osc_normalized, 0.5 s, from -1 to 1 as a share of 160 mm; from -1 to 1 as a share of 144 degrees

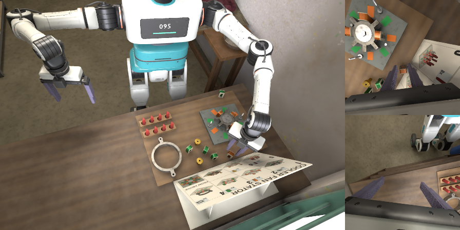R 359 -391 194, 0 0 -100, 17 98 0, 128. L 620 249 62, -1 0 -100, 70 72 -1, 36. Base. Camera 898 -137 900, -50 15 -85, 17 98 8

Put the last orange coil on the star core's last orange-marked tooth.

[0.000, 0.000, 0.000, 0.000, 0.000, 0.000, -1.00, 0.002, -0.001, -0.112, 0.000, 0.000, 0.000, 1.00, 0.000, 0.000, 0.000]
